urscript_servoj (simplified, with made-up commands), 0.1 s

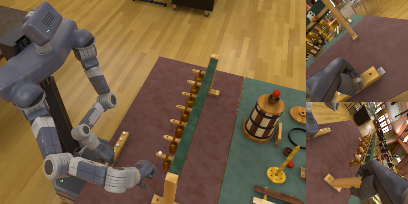R joints 35 85 -40 39 85 -100 -94, 639 -301 304, 34 1 -94, -3 100 0, 18, tips 15 24 125, 15 70 125, 6 43 74, -10 40 66, -22 39 60. L joints -38 36 -45 78 -12 -97 76, 365 -183 46, 0 0 -100, -100 0 0, 3, tips 15 -32 124, 16 -57 126, 6 -44 73, -10 -40 65, -21 -39 59. Torso joints 541. Base. Camera 815 -703 1256, -24 62 -75, 93 36 0
right: servoj([0.6042, 1.4822, -0.6932, 0.6840, 1.4798, -1.7394, -1.6486])
right: rq_move(207)
right: set_thumb([0.015, 0.024, 0.125])
right: set_index([0.015, 0.070, 0.125])
right: set_middle([0.006, 0.043, 0.074])
right: set_ring([-0.010, 0.040, 0.066])
right: set_little([-0.022, 0.039, 0.060])
left: servoj([-0.6563, 0.6361, -0.7801, 1.3650, -0.2052, -1.6928, 1.3220])
left: rq_move(246)
left: set_thumb([0.015, -0.032, 0.124])
left: set_index([0.016, -0.057, 0.126])
left: set_middle([0.006, -0.044, 0.073])
left: set_ring([-0.010, -0.040, 0.065])
left: set_little([-0.021, -0.039, 0.059])
set_torso([0.541])
set_base([0.000, 0.000, 0.0000])

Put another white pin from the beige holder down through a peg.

right: servoj([0.6049, 1.4822, -0.6928, 0.6859, 1.4802, -1.7400, -1.6473])
right: rq_move(208)
right: set_thumb([0.016, 0.023, 0.125])
right: set_middle([0.006, 0.044, 0.074])
right: set_ring([-0.010, 0.040, 0.065])
right: set_little([-0.021, 0.039, 0.059])
left: servoj([-0.6442, 0.6543, -0.8030, 1.3759, -0.1835, -1.7126, 1.3273])
left: rq_move(255)
left: set_thumb([0.016, -0.041, 0.121])
left: set_index([0.018, -0.046, 0.122])
left: set_middle([0.006, -0.044, 0.070])
left: set_ring([-0.010, -0.040, 0.062])
left: set_little([-0.020, -0.039, 0.056])
set_base([0.000, 0.000, -0.0001])
